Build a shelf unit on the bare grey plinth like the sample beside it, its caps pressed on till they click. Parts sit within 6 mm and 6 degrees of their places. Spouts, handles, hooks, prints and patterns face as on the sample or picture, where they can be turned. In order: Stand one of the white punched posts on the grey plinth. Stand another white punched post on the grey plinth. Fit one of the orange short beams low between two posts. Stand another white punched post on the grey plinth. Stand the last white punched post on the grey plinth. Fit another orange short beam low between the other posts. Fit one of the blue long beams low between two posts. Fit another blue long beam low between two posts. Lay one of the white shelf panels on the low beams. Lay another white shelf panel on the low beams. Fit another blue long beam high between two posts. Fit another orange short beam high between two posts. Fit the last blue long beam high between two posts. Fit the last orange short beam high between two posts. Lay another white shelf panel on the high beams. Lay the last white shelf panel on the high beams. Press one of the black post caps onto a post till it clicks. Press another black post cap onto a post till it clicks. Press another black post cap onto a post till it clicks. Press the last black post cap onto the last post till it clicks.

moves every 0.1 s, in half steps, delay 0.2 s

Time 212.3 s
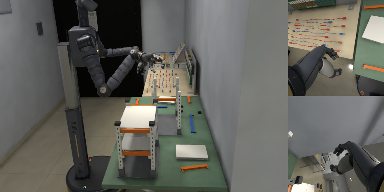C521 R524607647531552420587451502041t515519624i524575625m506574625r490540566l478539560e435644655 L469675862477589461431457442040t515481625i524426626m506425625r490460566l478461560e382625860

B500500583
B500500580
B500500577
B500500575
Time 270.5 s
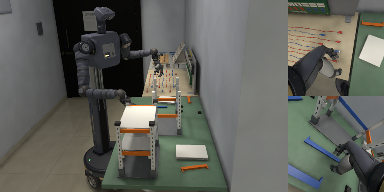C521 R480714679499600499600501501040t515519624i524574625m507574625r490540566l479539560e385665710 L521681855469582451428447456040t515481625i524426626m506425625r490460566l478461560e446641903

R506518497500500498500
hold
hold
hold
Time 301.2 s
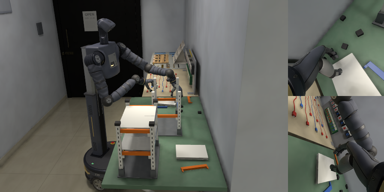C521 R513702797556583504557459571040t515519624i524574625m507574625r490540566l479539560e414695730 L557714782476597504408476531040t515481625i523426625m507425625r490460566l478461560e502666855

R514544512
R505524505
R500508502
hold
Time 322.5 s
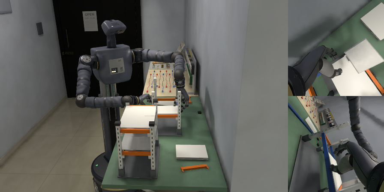C521 R503683673572568516528450582040t514520624i524574625m507574625r490540566l479539560e387664656 L550683664452588500412452508040t515481625i523426625m506426625r490460566l478461560e556617746

R499476504 L504470501
R496470511500506502500 L499454504495506497500
R490468514499512504500 L487440506492512491500e508468523
R483472519497514507500 L462426514488516486500e508456527
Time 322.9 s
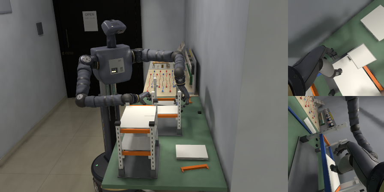C521 R503678674572568515530450581040t514520624i524574625m507574625r490540566l479539560e386662655 L550677664453588500412453510040t515481625i523426625m506426625r490460566l478461560e557614748

R477478518497514507500e465468481 L440418520485520482500
R471486521499518506500e461466482 L431416523485522480500
R471488521497520507500 L429416524487524480500
R473492521497520507500 L429418524487524480500
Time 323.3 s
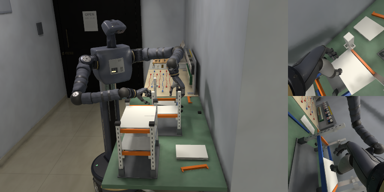C521 R498674678569572505542453578040t514520624i524574625m507574625r490540566l479539560e378655651 L540660668465593496409467527040t515481625i523426625m506426625r490460566l478461560e559605754

R475494518499518506500 L433418523487524480500
R477498518499514506500 L435424523487524482500
R480498515499512506500 L438430520489522483500
R482498515501512504500e487482496 L450444516490518485500e490464500
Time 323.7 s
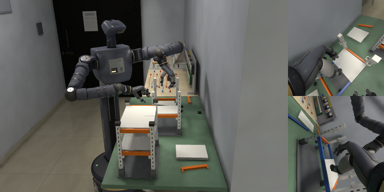C521 R493673682566575495554457572040t514520624i524574625m507574625r490540566l479539560e372647648 L525643673478597491412485545040t515481625i523426625m506426625r490460566l478461560e558597757

R486498512501512504500e488490498 L463458510492514487500
R491496508501510504500e492502501 L479476505494512491500
R495498505500508502500e497510505 L490490504497508492500
hold
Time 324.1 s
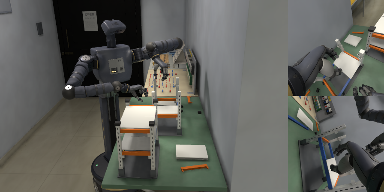C521 R489672684563577490561459567040t514520624i524574625m507574625r490540566l479539560e370645648 L517633675487598487417497556040t515481625i523426625m506426625r490460566l478461560e556591757

R500500500498502500500 L500500500
hold
R500500500500500500500
hold
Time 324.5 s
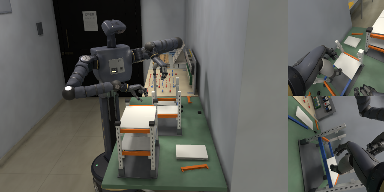C521 R489672684563577487563460566040t514520624i524574625m507574625r490540566l479539560e369647648 L517633675489598486418498557040t515481625i523426625m506426625r490460566l478461560e556591757

hold
B500500499
B495500492
B487500478
L494498503 B478501462
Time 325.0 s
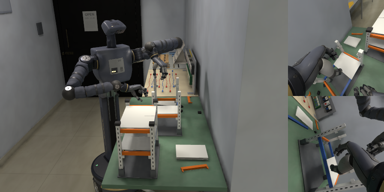C521 R488672684562577487564459566040t514520624i524574625m507574625r490540566l479539560e368647649 L516633675488598487418498558040t515481625i523426625m506426625r490460566l478461560e556591756

B470501450
R490496504 L490494504 B463502441
L496496503498502500500 B460502434
B459502431
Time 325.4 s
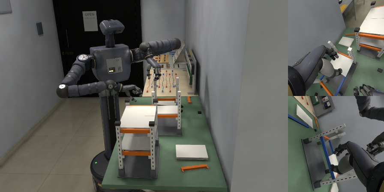C521 R469672686560577478572459556040t514520624i524574625m507574625r490540566l479539560e346646670 L496633673487598489428498569040t515481625i523426625m506426625r490460566l478461560e547591748

L502500502500500500500 B460502433
B462502436
B468502445
B475501458
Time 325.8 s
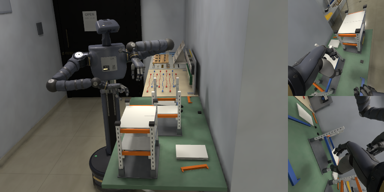C521 R447672694555577468581459542040t514520624i524574625m507574625r490540566l479539560e320646704 L471633676484598491442498581040t515481625i523426625m506426625r490460566l478461560e533591739

R504502497 L504502497 B484501473
B493500488
R507502495 L509504494 B499500501
B501500511
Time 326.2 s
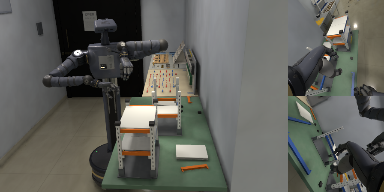C521 R434672701551577462585459532040t514520624i524574625m507574625r490540566l479539560e311646720 L456633681484598492451499587040t515481625i523426625m506426625r490460566l478461560e527591736

B501500520
B500500529
L501498506 B500500539
R503500504 B500500548
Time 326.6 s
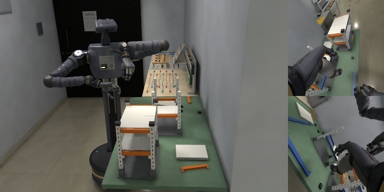C521 R440672701553577464584459536040t514520624i524574625m507574625r490540566l479539560e317647714 L462633682484598492447498585040t515481625i523426625m506426625r490460566l478461560e531591743

B500500555
B500500561
B500500567
R500498502 L500498502 B500500573
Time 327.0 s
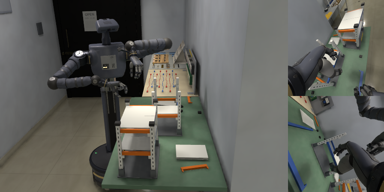C521 R455672706558577472578459548040t514520624i524574625m507574625r490540566l479539560e332647700 L480633691485598490435498576040t515481625i523426625m506426625r490460566l478461560e539591763

L503498504500498500500 B499500577
R502500502 L502500502 B499500579
B500500581
B500500582
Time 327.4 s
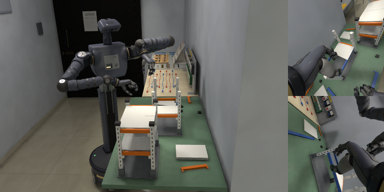C521 R475672718562577486565459564040t514520624i524574625m507574625r490540566l479539560e358647684 L503633709488598487420498559040t515481625i523426625m506426625r490460566l478461560e545591793

B500500581
B500500579
B500500577
B500500574
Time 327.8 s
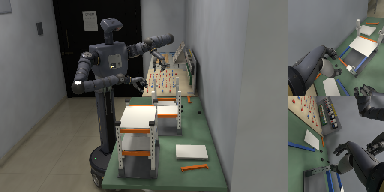C521 R496672738564577503545459579040t514520624i524574625m507574625r490540566l479539560e389647675 L525633737492598484406498535040t515481625i523426625m506426625r490460566l478461560e544591825

B500500569
B500500563
B499500556
B500500549
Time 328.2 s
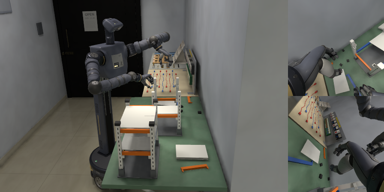C521 R507672755562577515529459587040t514520624i524574625m507574625r490540566l479539560e416647672 L536633759495598483401498517040t515481625i523426625m506426625r490460566l478461560e536591852

R498498498 B500500541
L498500498 B500500532
L499500496 B500500523
B500500514
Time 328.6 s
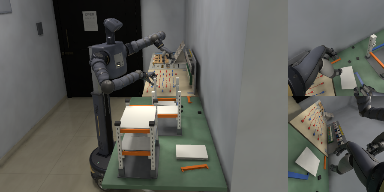C521 R513672769559577524517459590040t514520624i524574625m507574625r490540566l479539560e433647674 L541633777498598482400498503040t515481625i523426625m506426625r490460566l478461560e529591868

R499500496 L499500496500502500500
hold
hold
hold
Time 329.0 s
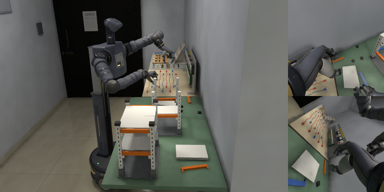C521 R514672772558577526514459590040t514520624i524574625m507574625r490540566l479539560e436647674 L542633781498598482400498500040t515481625i523426625m506426625r490460566l478461560e527591870

hold
L500502500
L498510500
L496518501502502502500
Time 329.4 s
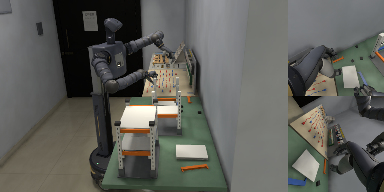C521 R514672772558577526514459590040t514520624i524574625m507574625r490540566l479539560e436647674 L542633781498598482400498500040t515481625i523426625m506426625r490460566l478461560e527591870

L498526502505508505500
L500530502508512509500
L502536502508514511500
L502544502508518511500
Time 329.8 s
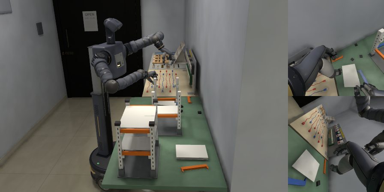C521 R514672772558577526514459590040t514520624i524574625m507574625r490540566l479539560e436647674 L541638781494599485400494505040t515481625i523426625m506426625r490460566l478461560e528594870

L502554502506522511500
L503562504504524512500
L505570507500528512500e500538522
L505574507496532511500e496540527
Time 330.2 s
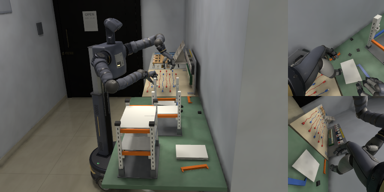C521 R514672772558577526514459590040t514520624i524574625m507574625r490540566l479539560e436647674 L541652782482598493404484523040t515481625i523426625m506426625r490460566l478461560e529600872

L505572507491534509500e493542533
L503564508489534508500
L503556506487534506500
L503552506485532505500
